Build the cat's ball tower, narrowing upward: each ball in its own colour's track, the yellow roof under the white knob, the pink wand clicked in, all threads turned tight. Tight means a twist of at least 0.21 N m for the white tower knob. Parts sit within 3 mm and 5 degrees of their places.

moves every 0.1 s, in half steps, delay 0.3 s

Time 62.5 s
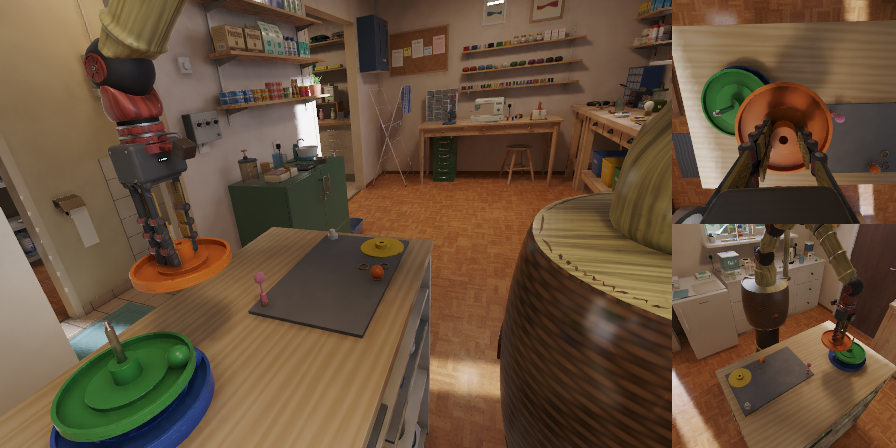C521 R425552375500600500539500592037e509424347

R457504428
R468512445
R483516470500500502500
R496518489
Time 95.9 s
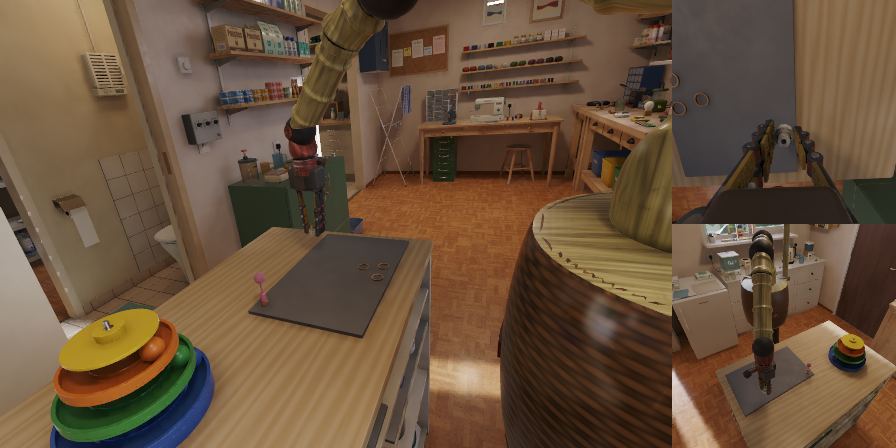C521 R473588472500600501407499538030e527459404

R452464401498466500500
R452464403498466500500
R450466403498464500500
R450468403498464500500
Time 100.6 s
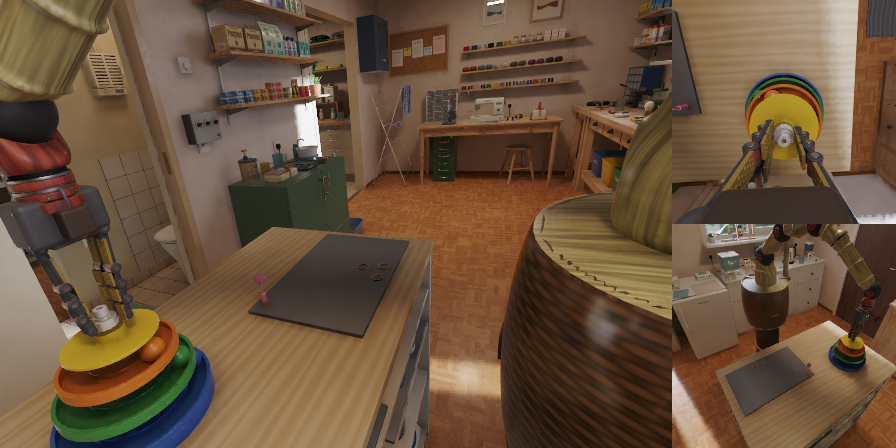C521 R409563348500600500448500414030e496436335

R500498500500612500500
R500498500500612500500
R500498502500612500500
R502498502502612500500
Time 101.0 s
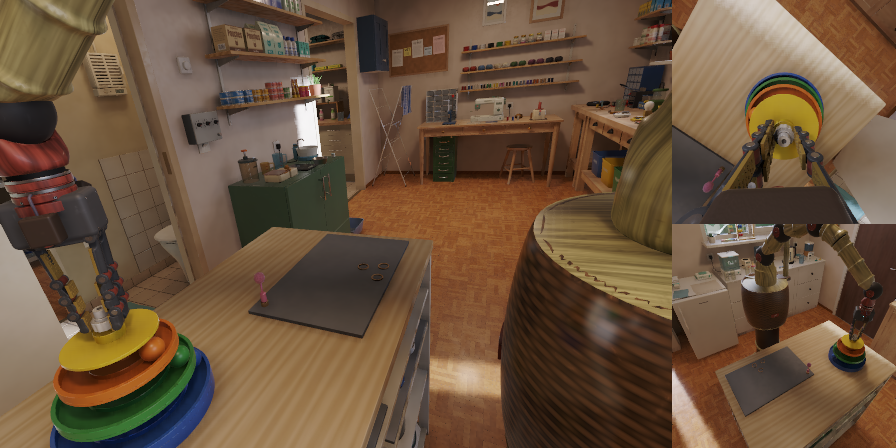C521 R408563348500600500402500480030e496436335

R502498502502610500500
R504498503500610500500
R504498503500612500500
R506498503500612500500
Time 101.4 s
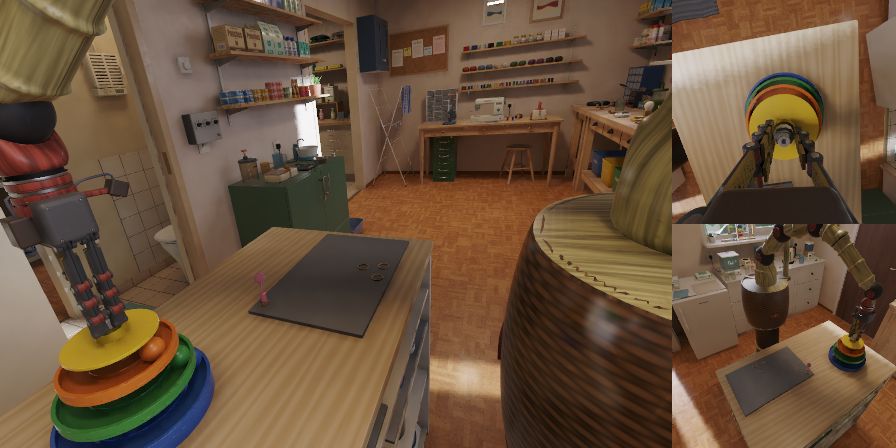C521 R407563348500600500420500559030e496437335

R506498503500612500500
R506498503500612500500
R508498502502612500500
R508498502502610500500
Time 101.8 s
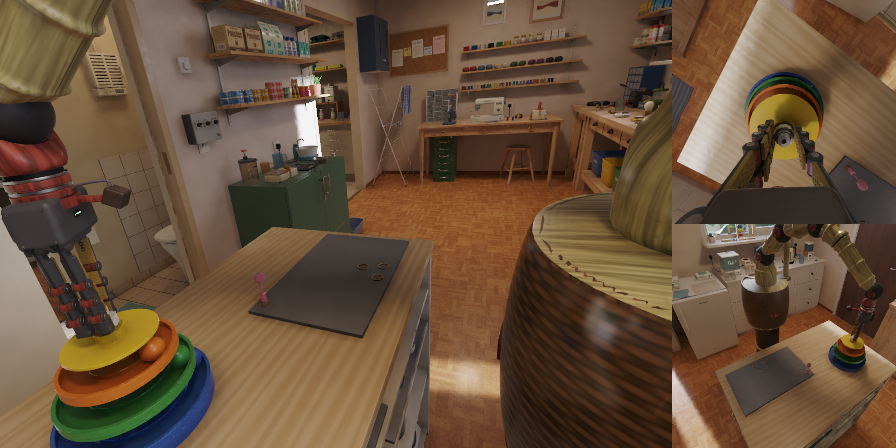C521 R407563349500600500489500599030e496437335

R508498502500610500500
R508498500500612500500
R508498500500612500500
R509498498500610500500
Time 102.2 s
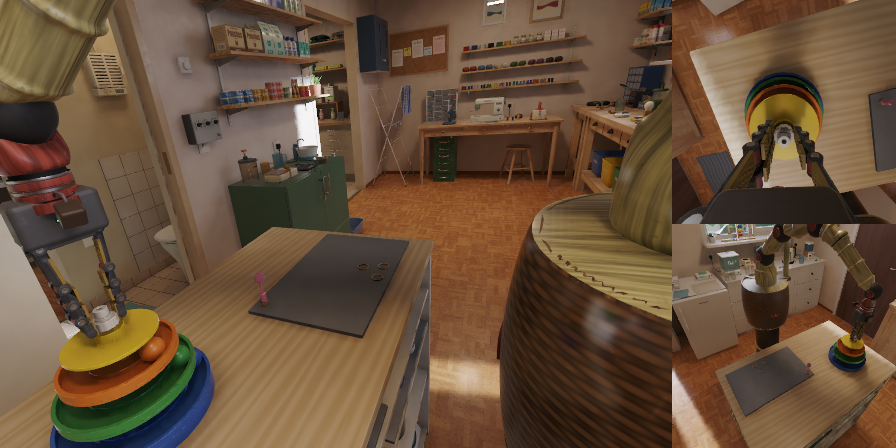C521 R407563349500600500567500575030e496436336

R509498498500610500500
R507498497500610500500
R507498495500610500500
R507498495500610500500
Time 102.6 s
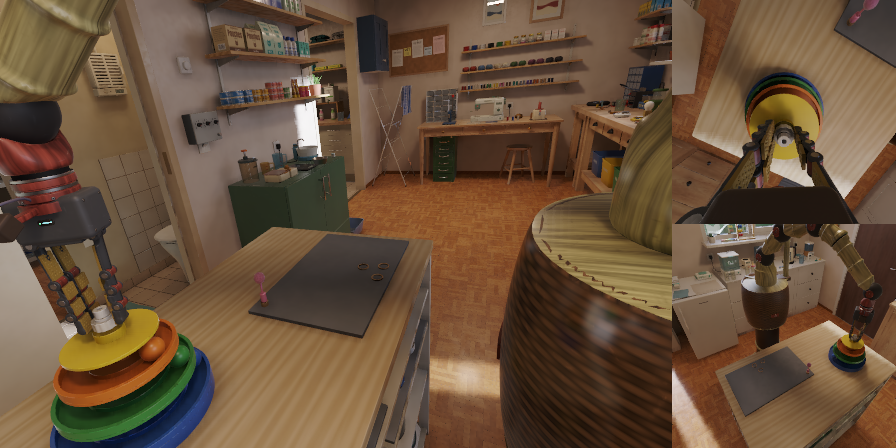C521 R408563350500600500600500500030e496436336

R505498495500610500500
R505498495500610500500
R503498494498604500510
R503498496500564500509
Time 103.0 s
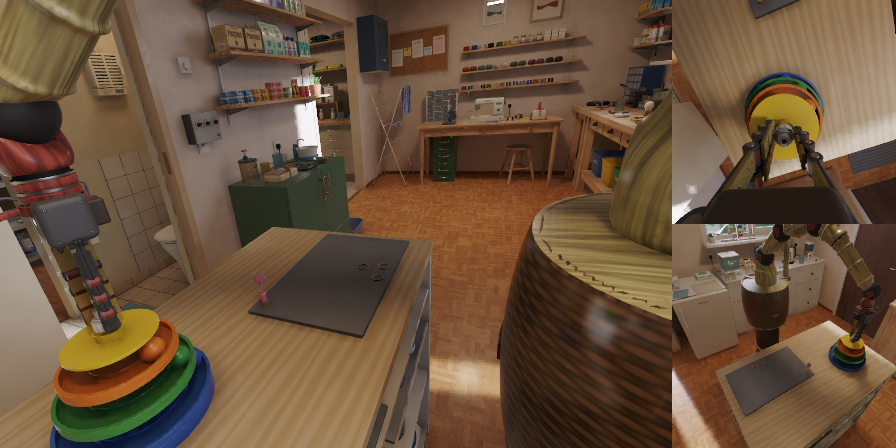C521 R409563349500600500568500426030e497436335

R503496496500522500500
hold
hold
R504496501500500500500
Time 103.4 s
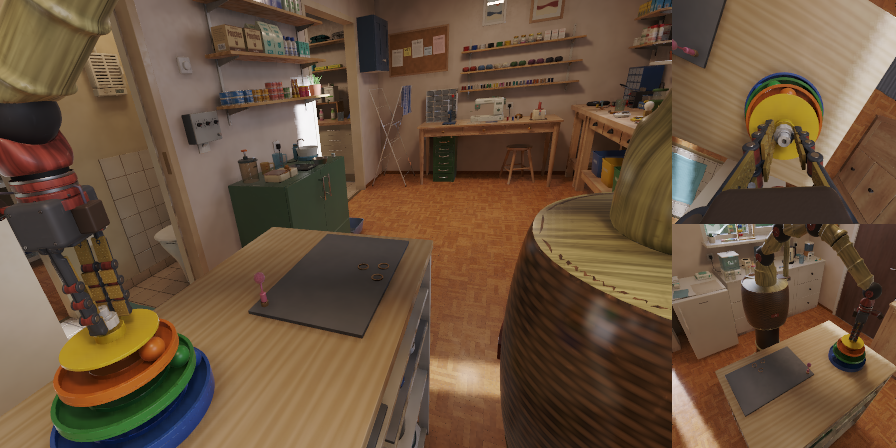C521 R409563349500600500506500400030e496436335

R504496503500492500500
R504496503500454500500
R504496503500412500500
R502496500500392500500
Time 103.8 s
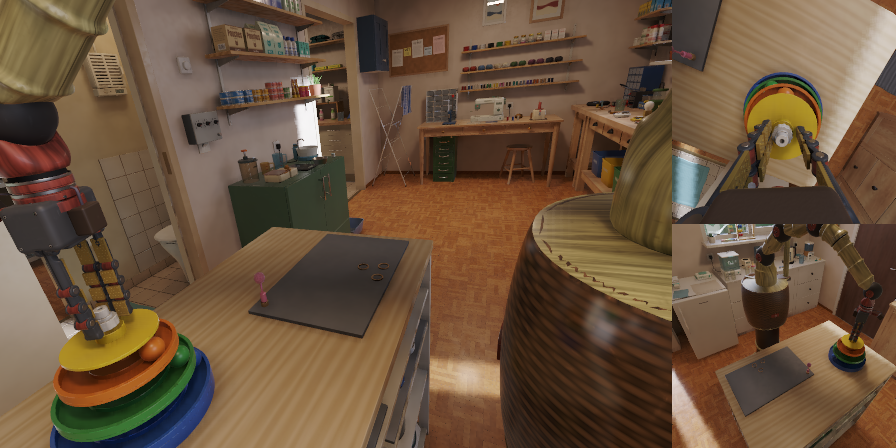C521 R409564348500600500504500400039e496436335

R502496498498390502500
R502496498498390500500
R504496501500390500500
R504496501500388500500
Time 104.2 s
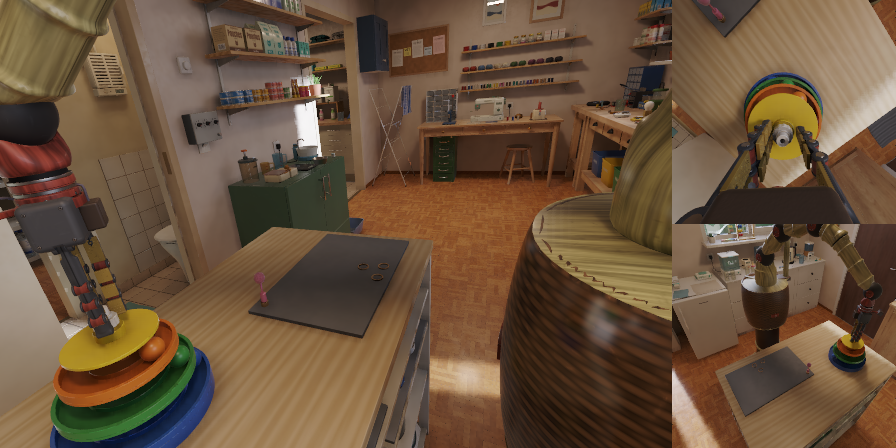C521 R409564349501600501556500417039e496436335

R504496501500388500500
R502496500500390500500
R502496500500390500500
R502496500498390500500
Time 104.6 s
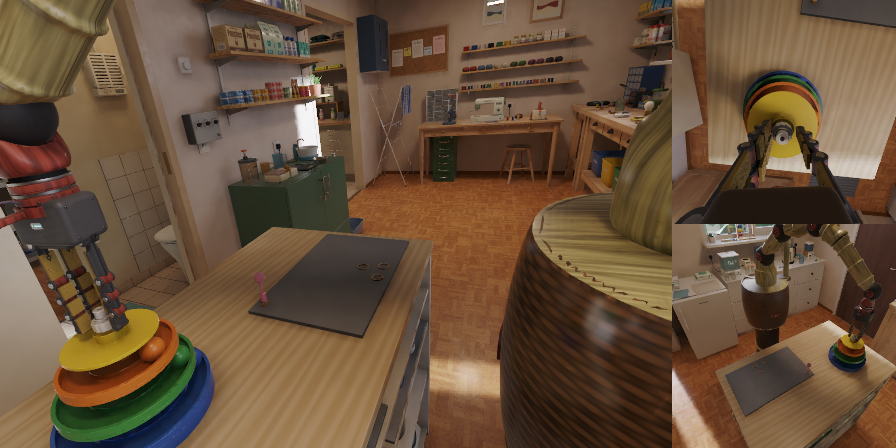C521 R408564348500600500599500486039e496436335

R504496501498390500500
R504496503500390500500
R504496501500390502500
R502496498500388502500
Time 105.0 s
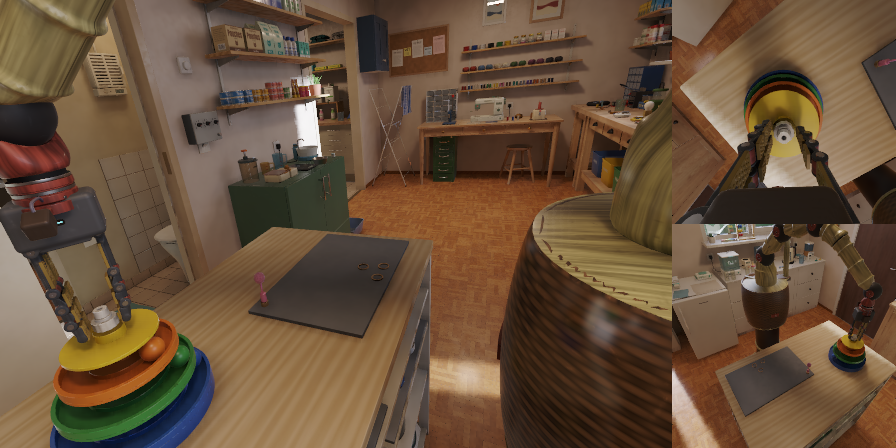C521 R408564348500600500577500564039e496436335

R502496500500388500500
R502496500500390500500
R502496500500390500500
R504496501500390500500
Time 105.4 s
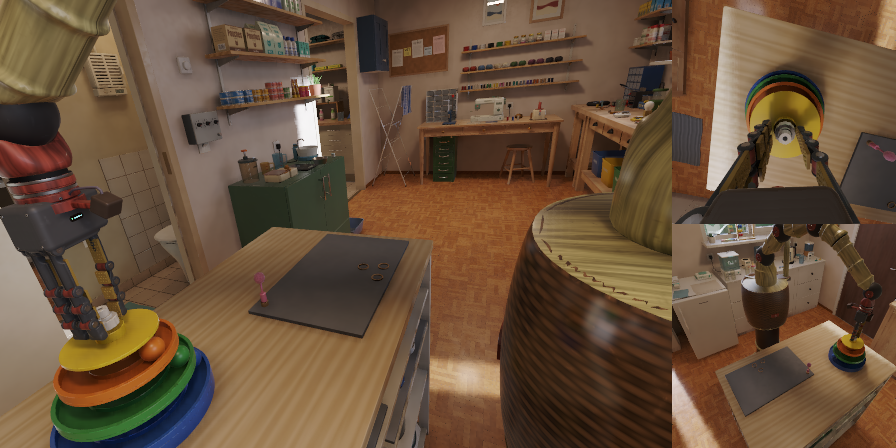C521 R408564348500600500504500600039e496436335

R504496501500390500500
R504496501500390500500
R502496500500388500500
R502496500500388500500
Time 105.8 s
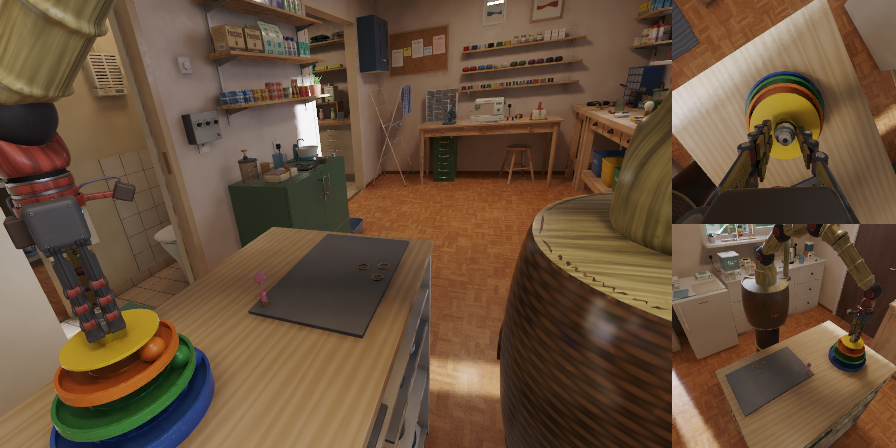C521 R408564348500600500428500570039e496436335

R502496500500390502500
R504496499498390502500
R504496501500398500500
R504496501500436500500
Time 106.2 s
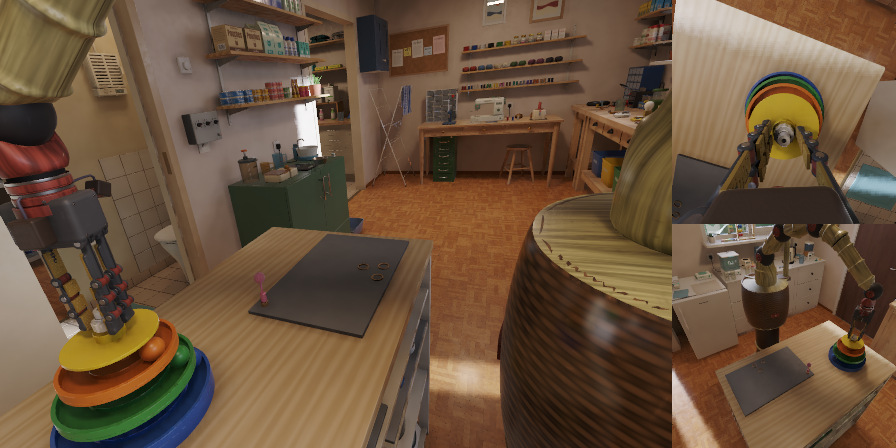C521 R408564348500600500400500493039e496437335

hold
R504496501500496500500
R504496501500500500482
hold
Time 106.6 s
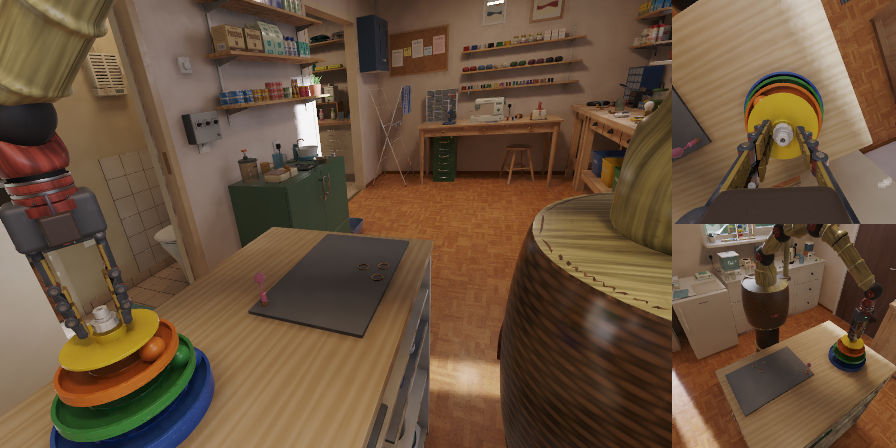C521 R408564348500600500427500431039e496437335

hold
hold
hold
hold
hold
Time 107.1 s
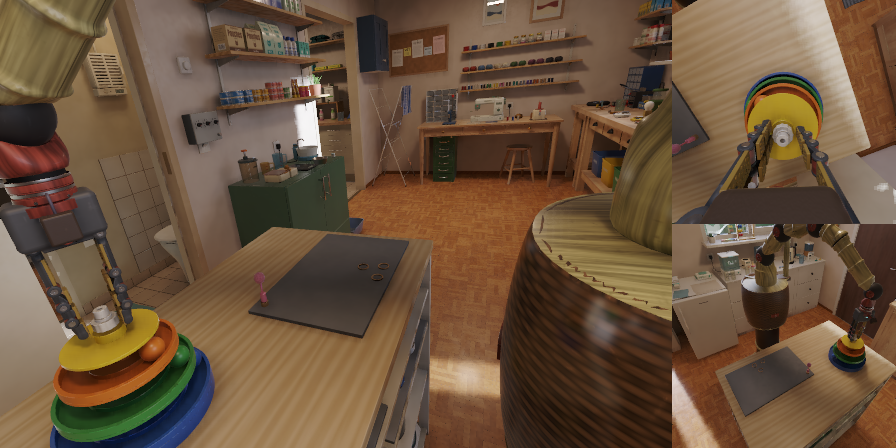C521 R408564348500600500428500430039e496437335

hold
hold
hold
hold
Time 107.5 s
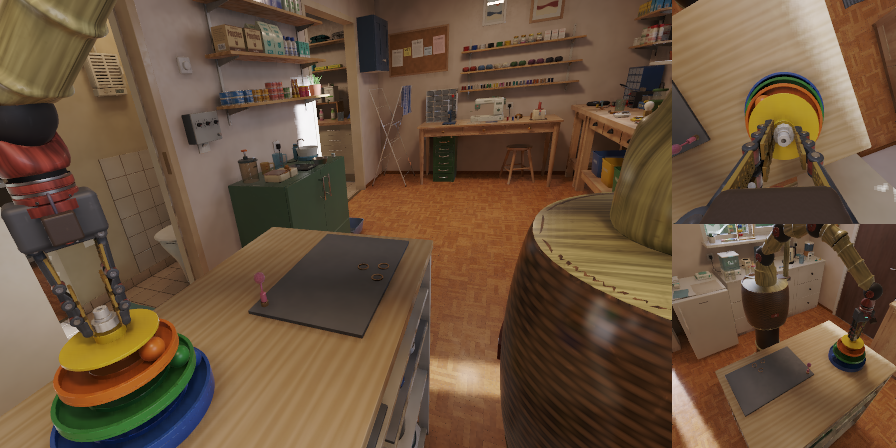C521 R408564348501600500428500430030e496437335

hold
R500496500500546502500
R500496500500592502500
R500496500500610500500
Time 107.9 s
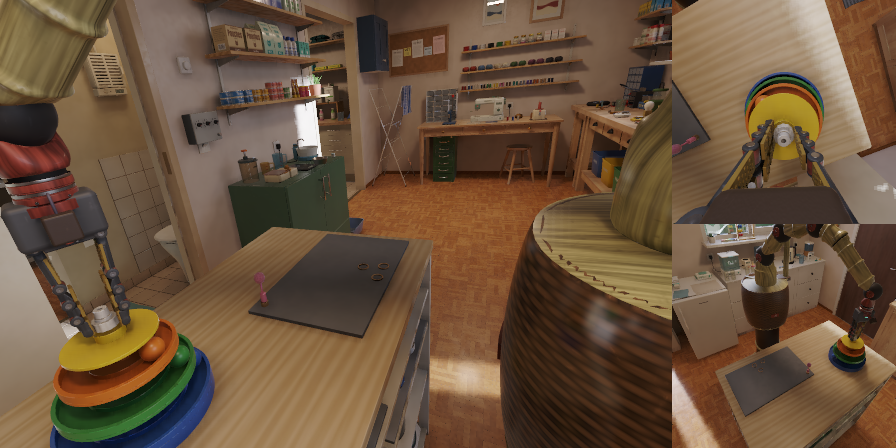C521 R408564348501600500428500430030e496437335

R502496500500612500500
R502496500502612500500
R504496499502612500500
R504496499500612500500
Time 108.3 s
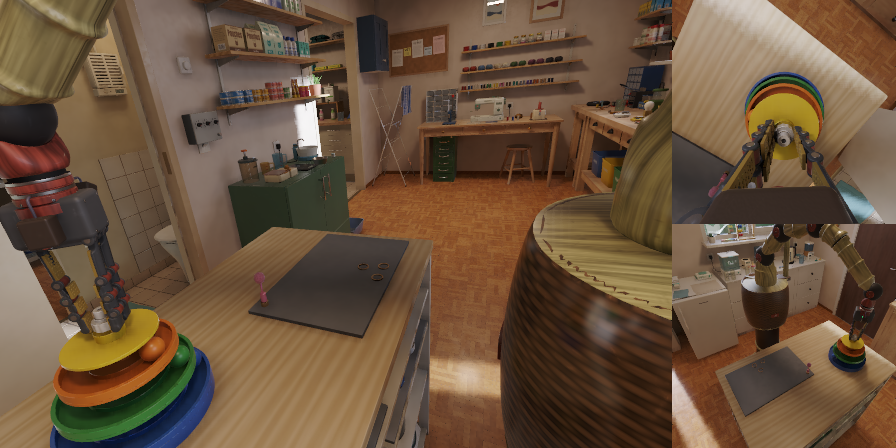C521 R408564348500600500401500488030e496437335

R504496499500612500500
R506496499500610502500
R506496499500610502500
R507496497500612500500
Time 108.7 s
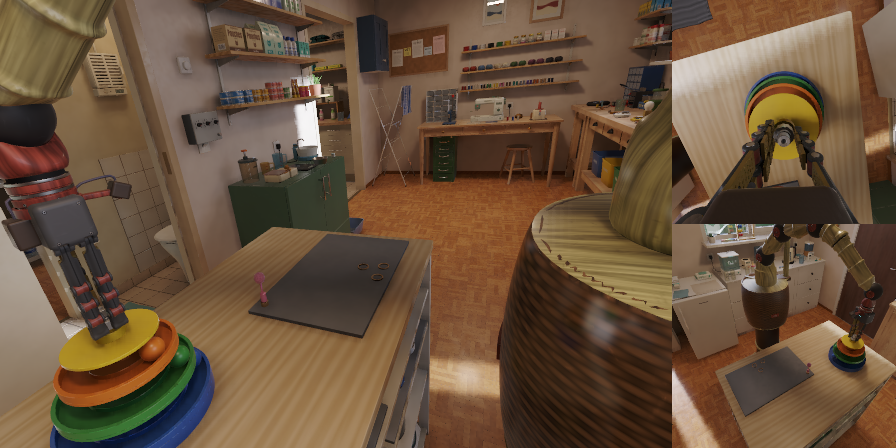C521 R407564348500600500425500566030e496437335

R507496497500612500500
R507496497500610500500
R507496495500610500500
R507496495500610500500
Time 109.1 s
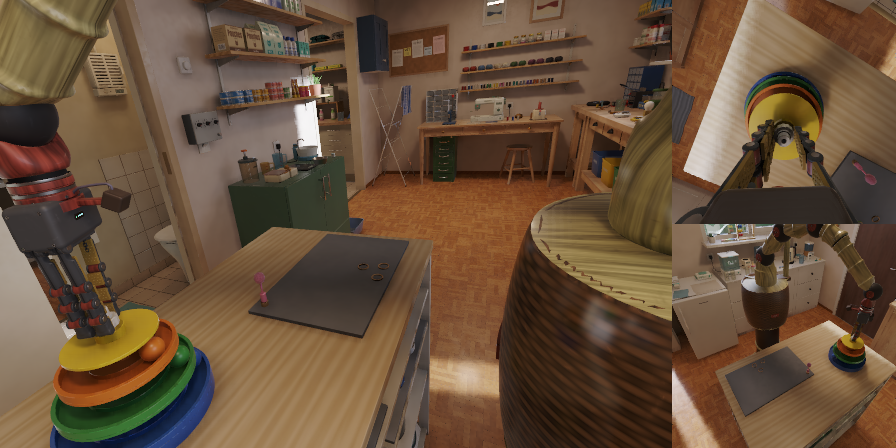C521 R407564349500600500499500600030e496437335

R505496495500612498500
R505496493498612498500
R505496493498610500500
R503496493498610500500
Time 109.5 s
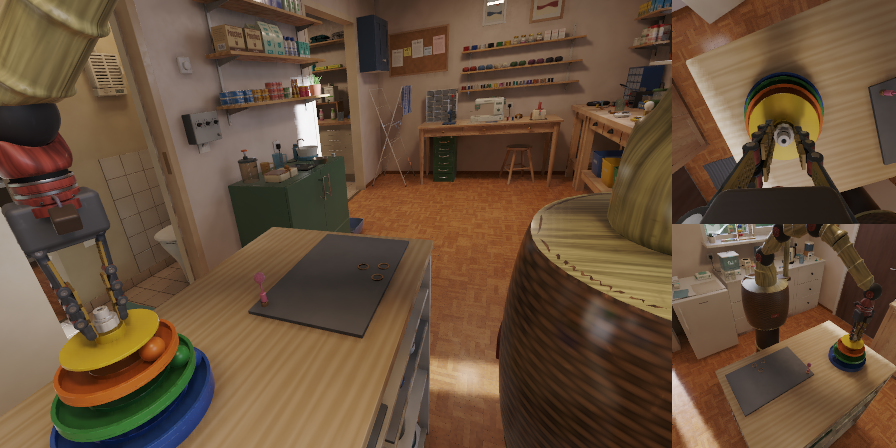C521 R408564349499600501573500568030e496436335

R503496493498610500500
R503496493500610500500
R501496494500612500500
R501496494498612502500
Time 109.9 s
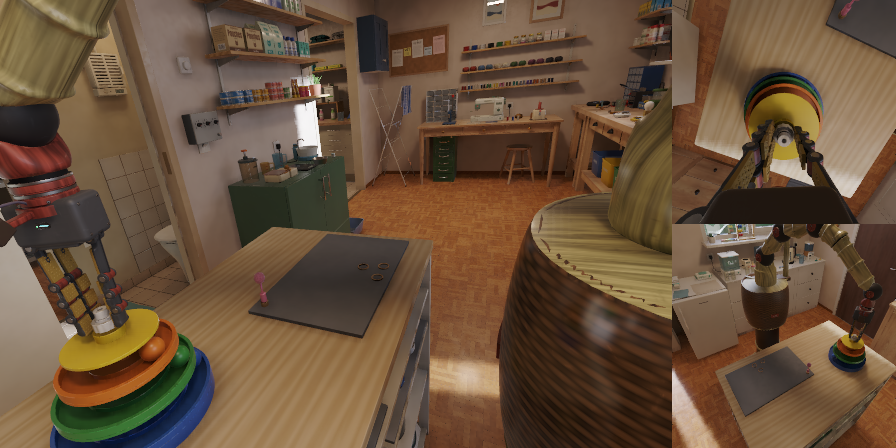C521 R408564349500600501600500491030e496437335

R501496494498610502500
R501496494500610502500
R499496494500604502510
R499496496500564502509
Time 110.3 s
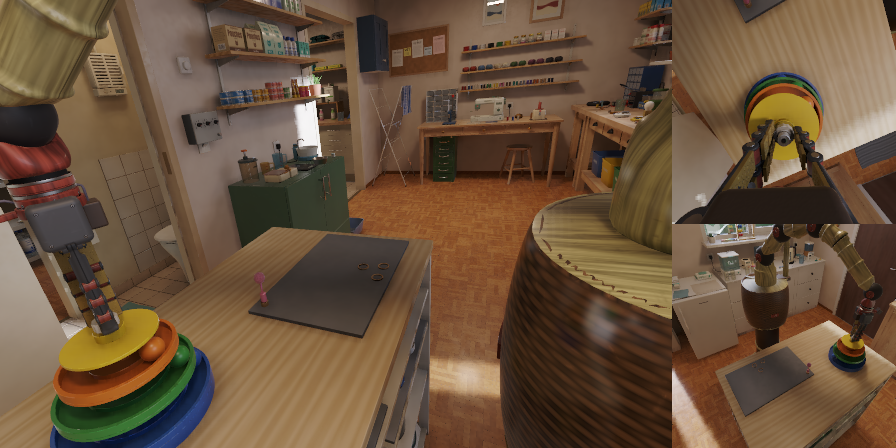C521 R408564349501600501560500420030e496437335

R499496496500522502500
hold
hold
hold
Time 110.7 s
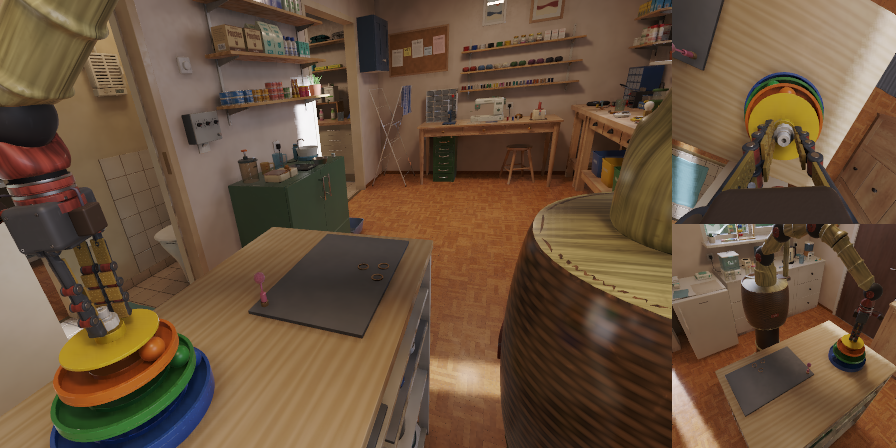C521 R408564349501600500504500400030e496437335

R506494503500492502500
R506494503500454500500
R506496501500412500500
R504498501500392500500
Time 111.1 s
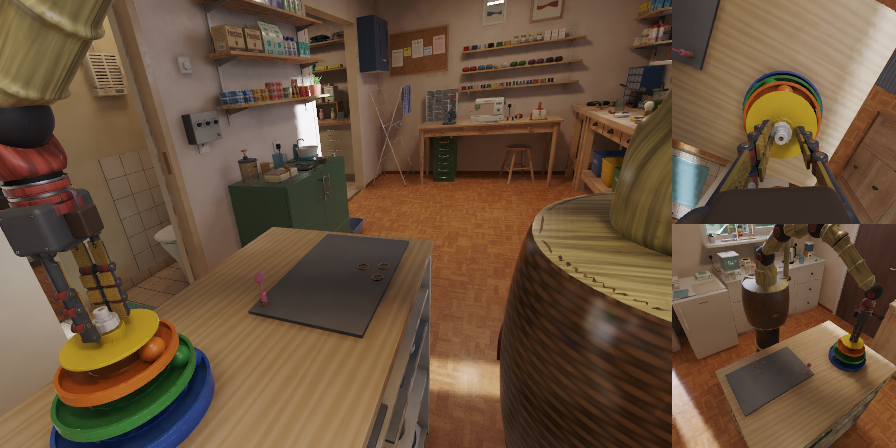C521 R408564348500600500505500400039e496437335

R502496500498390500500
R502496500498390500500
R504496501500390500500
R504496501500388500500
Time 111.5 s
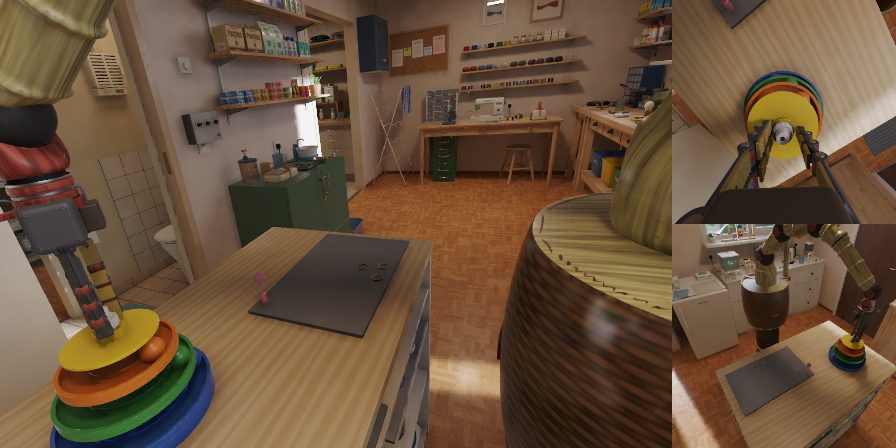C521 R408564348500600500564500423039e496437335

R504494501500388500500
R504496501500390500500
R504496501500390500500
R504496501498390500500
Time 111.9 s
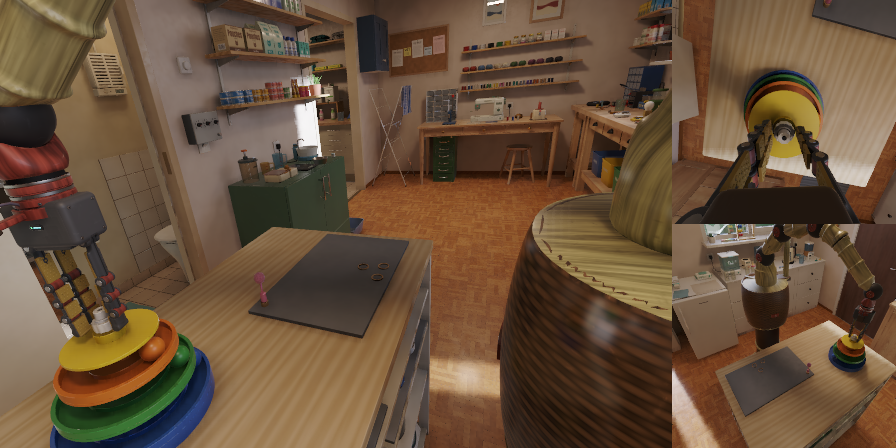C521 R408564348500600500600500496039e496437335

R504496501498390500500
R504496501500390500500
R504496501500388502500
R502496500500388502500
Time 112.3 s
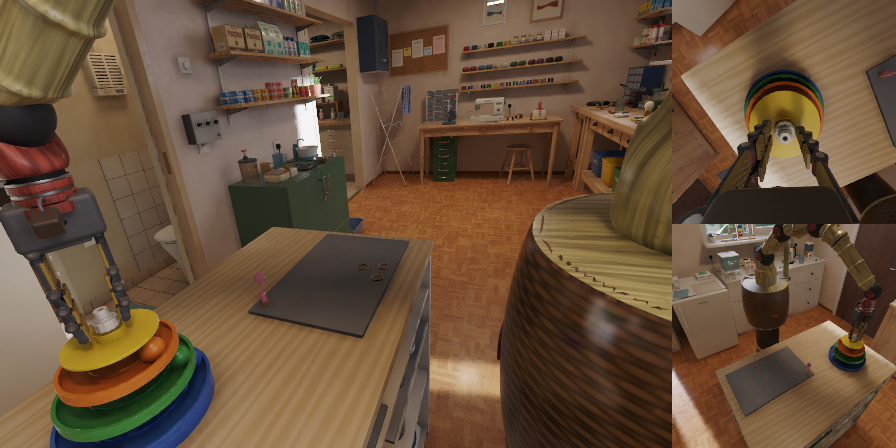C521 R408564348500600500570500571039e496437335

R504496501500390500500
R504496501500390500500
R502496500500390500500
R504496501500390500500
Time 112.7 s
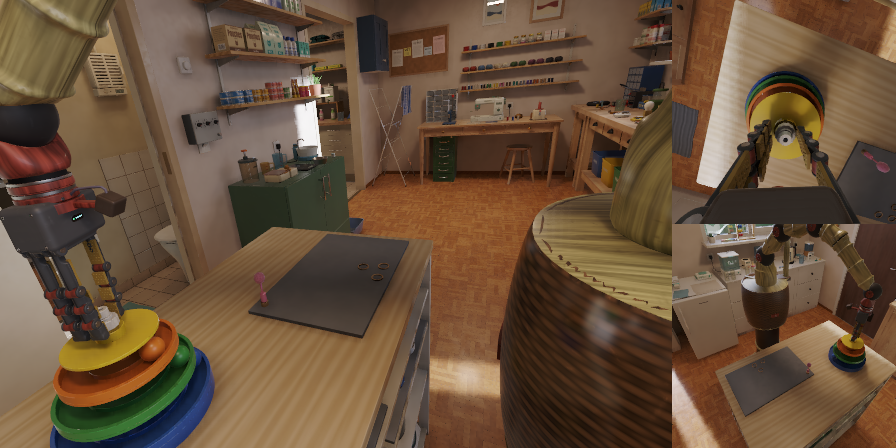C521 R408564348499600500493500600039e496437335

R504496501500390500500
R504496501500390500500
R504496501500388500500
R502496500500388500500
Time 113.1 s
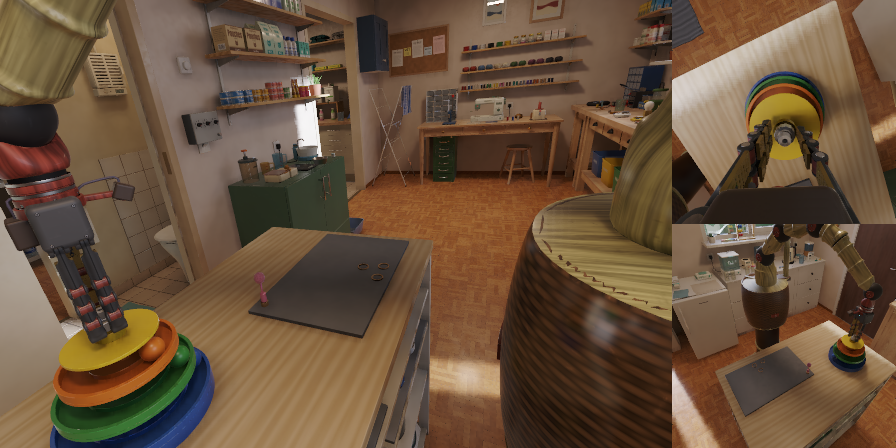C521 R408564348500600500422500562039e496437335

R502496500500390502500
R504496499500390502500
R504496501500398500500
R504496501500436500500
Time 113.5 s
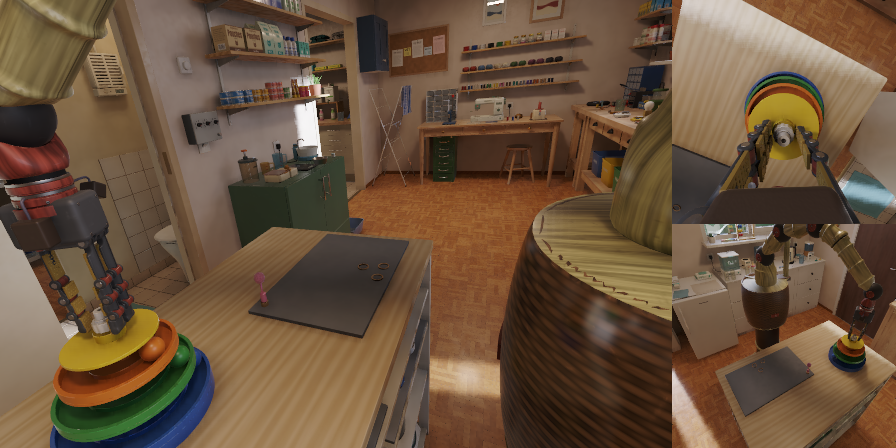C521 R408564348500600500401500483039e496437335

R504496501500476500500
hold
R504496501500502500482
hold
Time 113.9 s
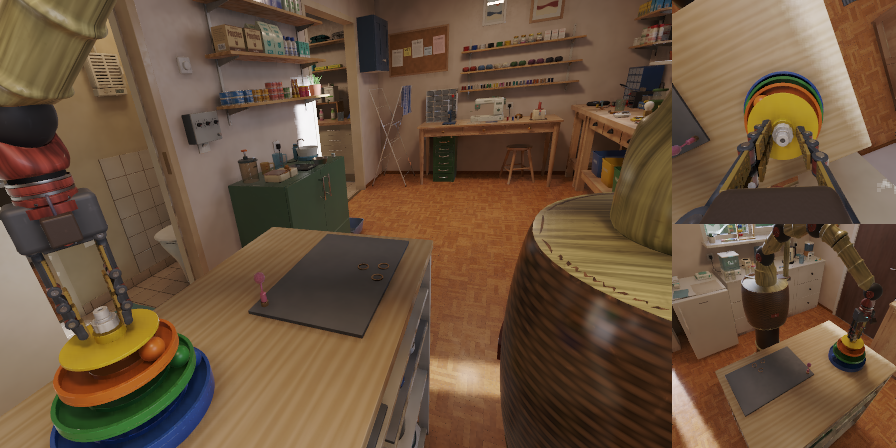C521 R408564348500600500428500430039e496437335

hold
hold
hold
hold
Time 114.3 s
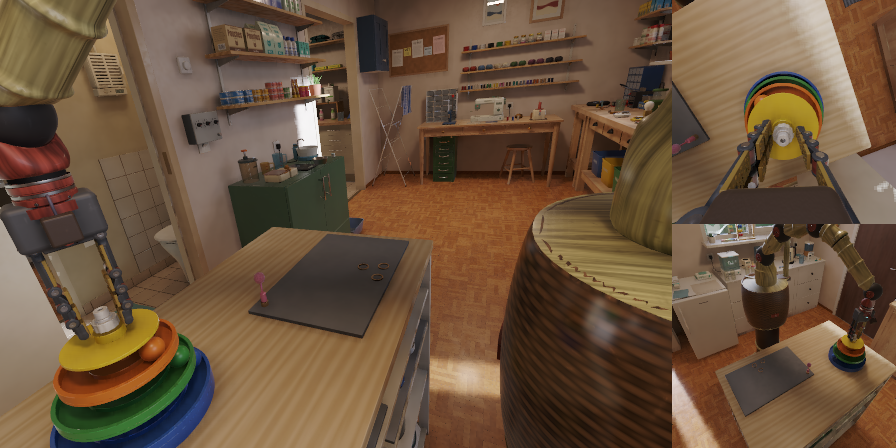C521 R408564348500600500428500430039e496437335

hold
hold
hold
hold
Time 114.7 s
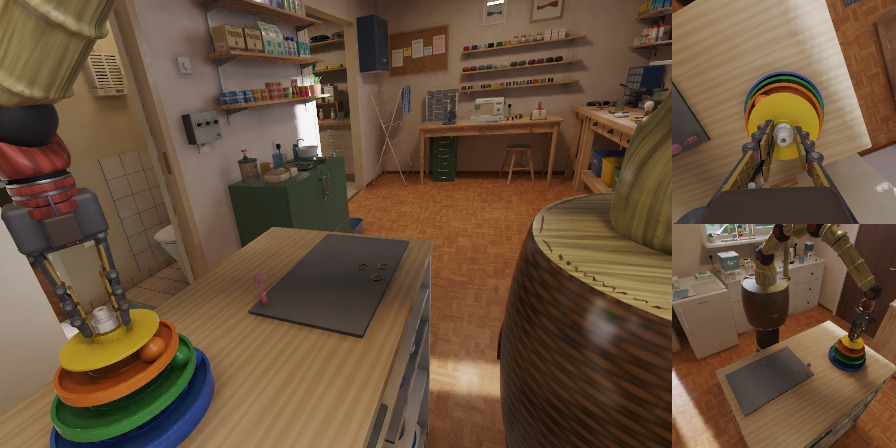C521 R408564348500600500428500431030e496437335

hold
hold
R502496498500546502500
R502496498500592502500
R502496498500610500500
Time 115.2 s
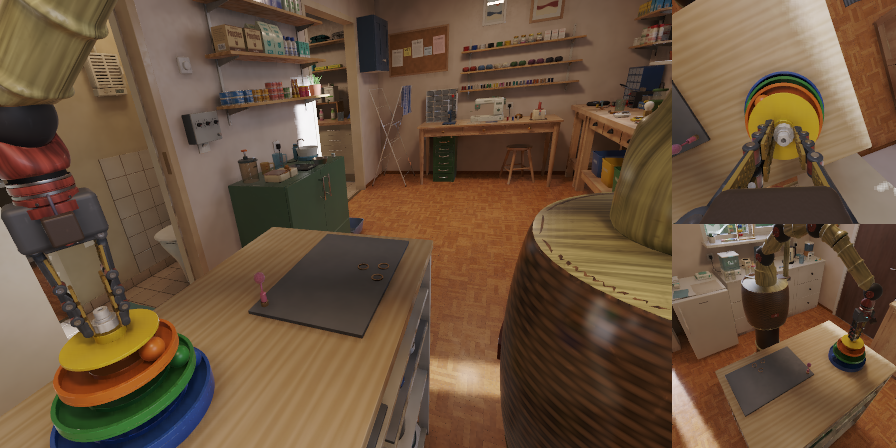C521 R408564348500600500428501431029e496437335

R502496498500612500500
R502496498500612502500
R504496499500612502500
R504496499500612500500
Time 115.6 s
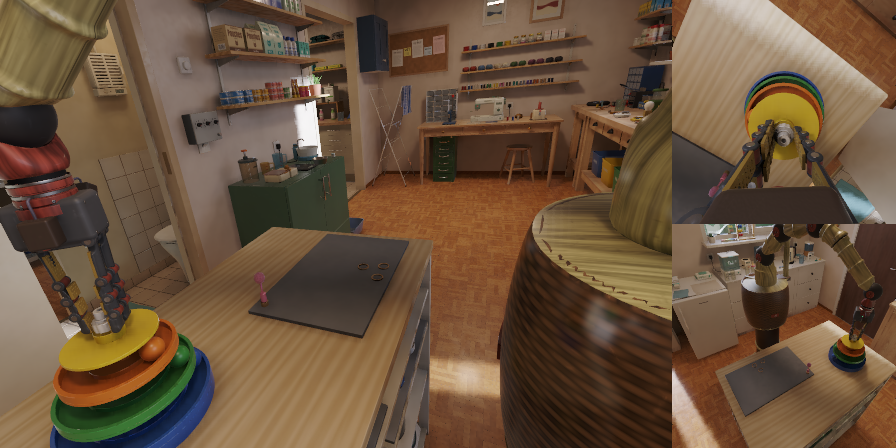C521 R408564348500600500401500488029e496437335

R504496499500612500500
R505496497500612502500
R505496497500612500500
R505496497500612500500
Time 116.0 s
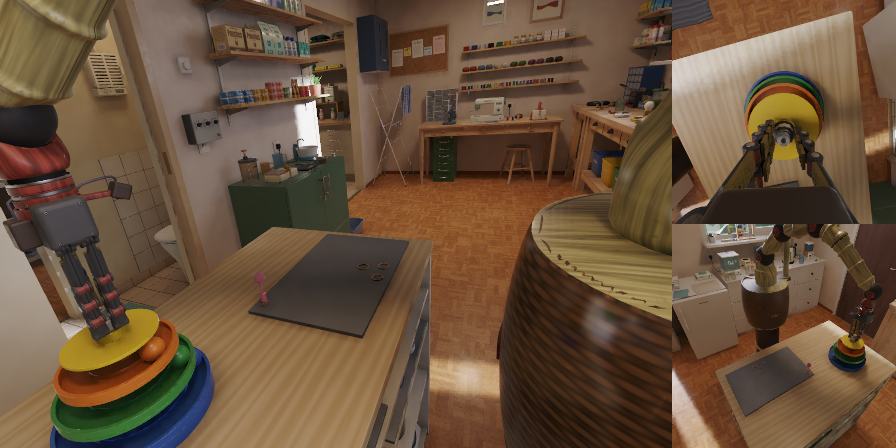C521 R408564349500600500425500566029e496437335

R505496497500612500500
R505496497502612500500
R505496495502612500500
R505496495500612500500
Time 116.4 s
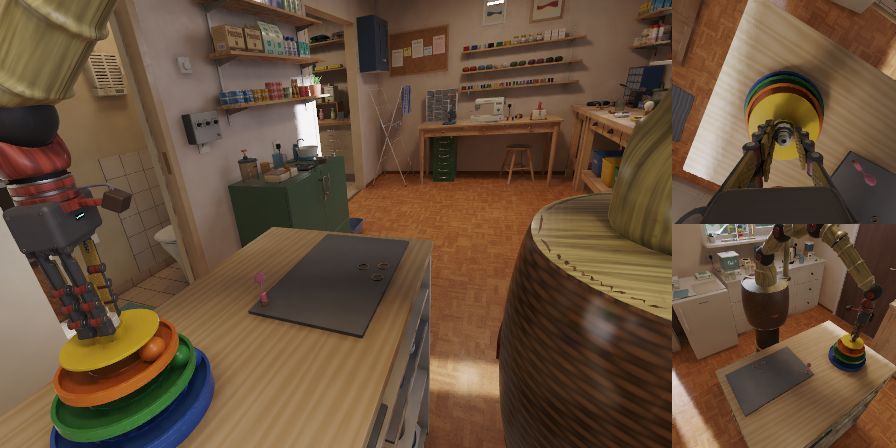C521 R408564349500600500498500600029e496437335

R505496495500612500500
R505496495500612500500
R503496494500612500500
R503496494500612500500
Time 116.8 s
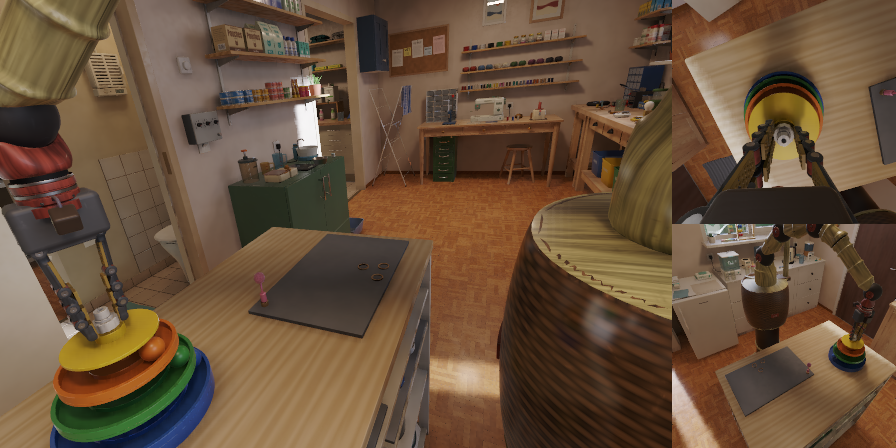C521 R408564349500600500573500568029e496437335

R503496494500612500500
R501496494498612500500
R501496494498612500500
R501496494500612502500
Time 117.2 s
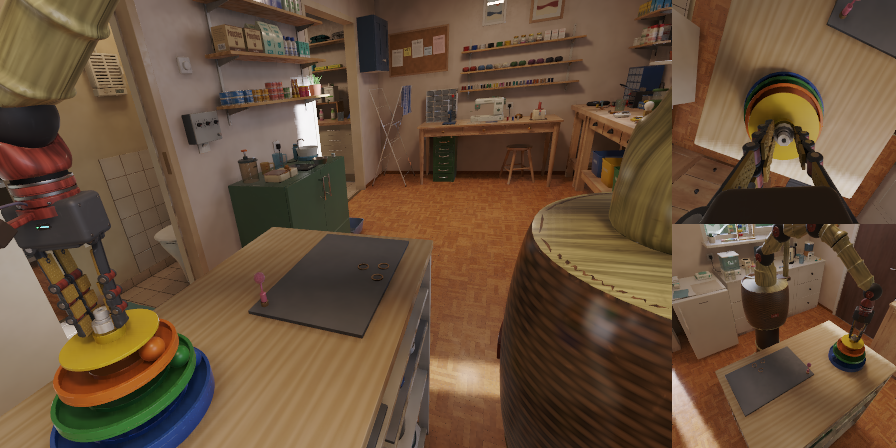C521 R408564349500600501600500492029e496437335

R501496494500612502500
R501496496500612502500
R501496496500604502510
R501496496500566502509
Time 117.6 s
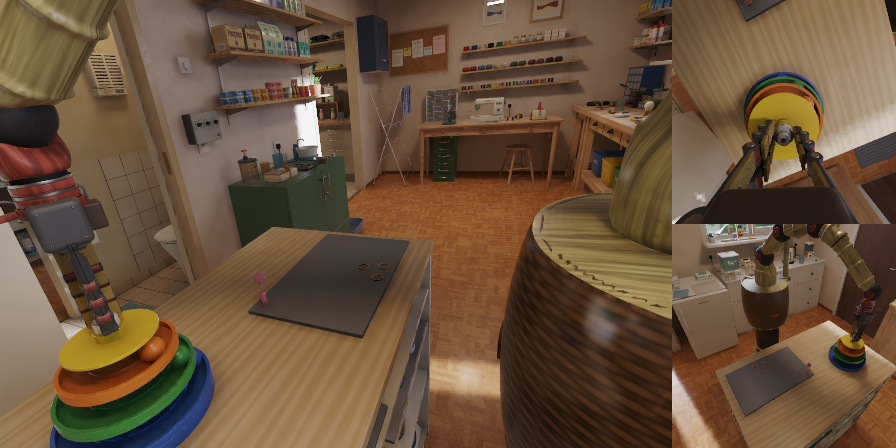C521 R408564349501600501560500420029e496437335

R501496496500524502500
hold
Re485508503
hold
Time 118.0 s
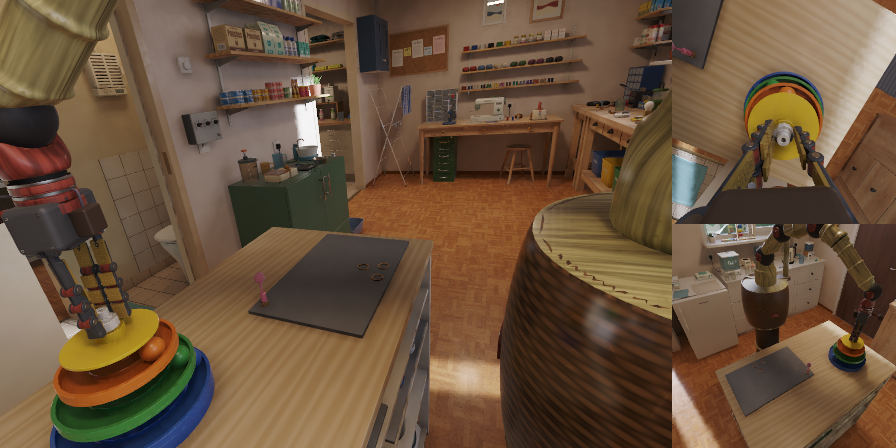C521 R408564348501600500505500400033e496438335

R506496503500494500500
R504496503500454500500
R502494500500412500500
R502496498500394500500
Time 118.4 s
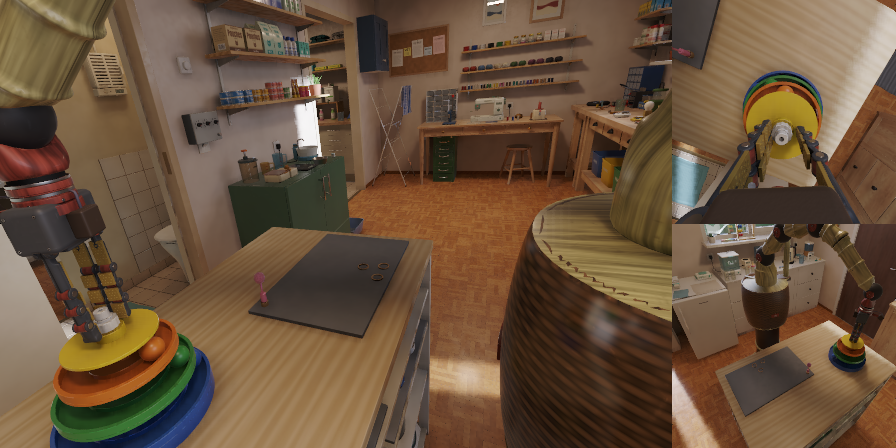C521 R408564348500600500505500400039e496437335

R504496499500390500500
R504496501500388500500
R504494503498388500500
R504496501498390500500
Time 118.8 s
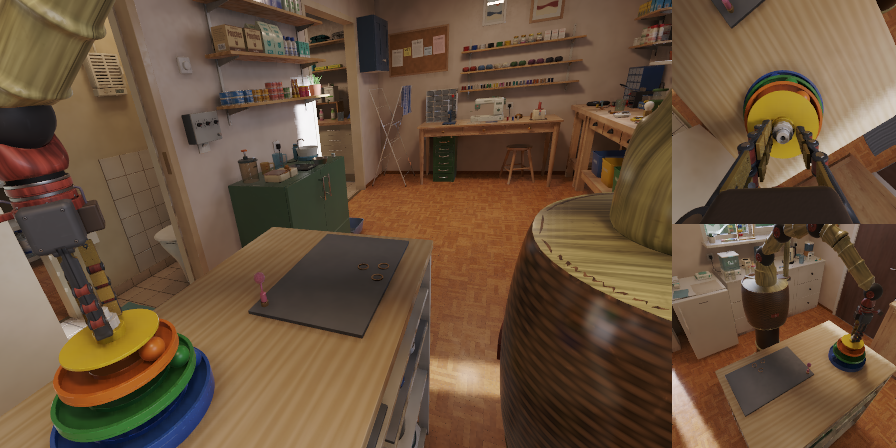C521 R408564348500600500564500423039e496437335

R504496501500390500500
R504496501500390500500
R504496501500390500500
R504496501500390500500
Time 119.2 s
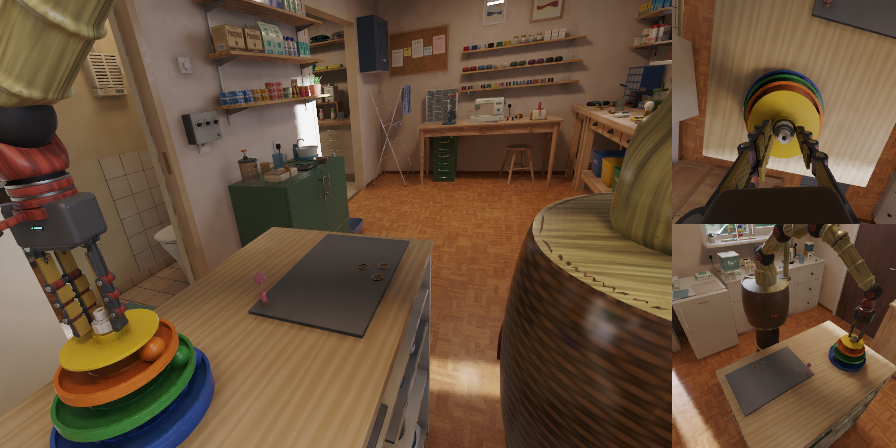C521 R408564348500600500600500496039e496437335

R504496501498388500500
R504496501498388500500
R504496501500390500500
R502496500500390502500
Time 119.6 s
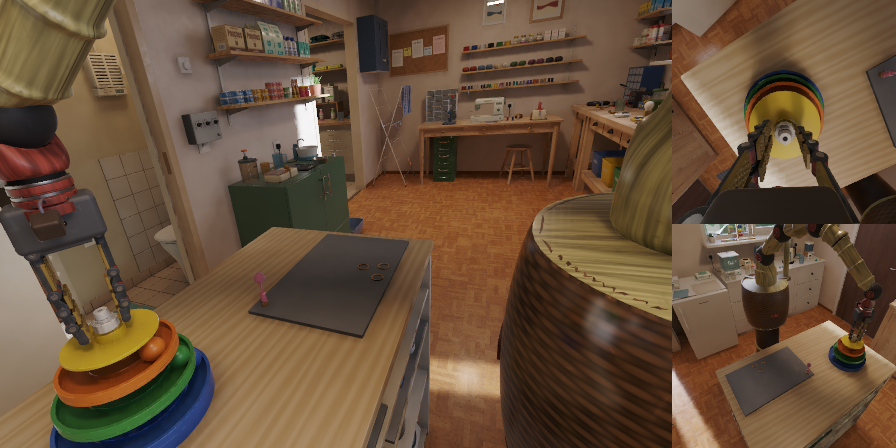C521 R408564348500600500570500572039e496437335

R502496500500390502500
R504496501500390500500
R504496501500390500500
R504496501500390500500
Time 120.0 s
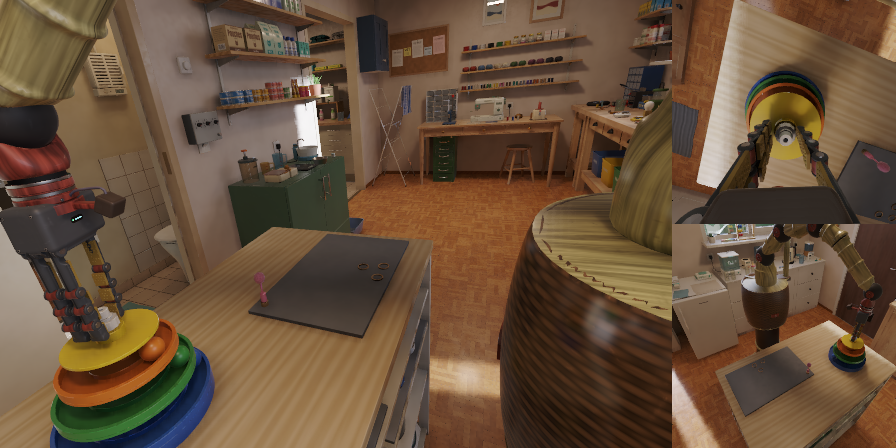C521 R408564348500600500493500600039e496437335

R504496501500388500500
R504496501500388500500
R504496501500390500500
R504496501500390500500
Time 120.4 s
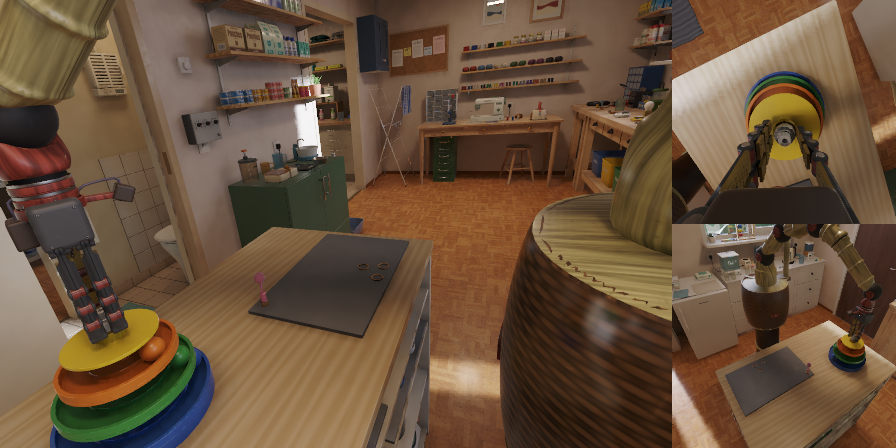C521 R408564348500600500422500562039e496437335

R502496498500390502500
R502496498500390502500
R504496501500396500500
R504496501500436500500
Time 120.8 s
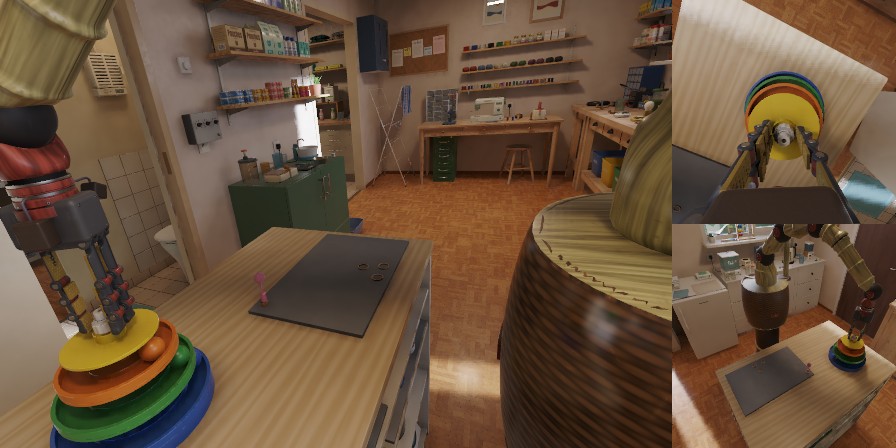C521 R408564348500600500401500483039e496437335

R504496501500478500500
hold
R504496501500500500482
hold
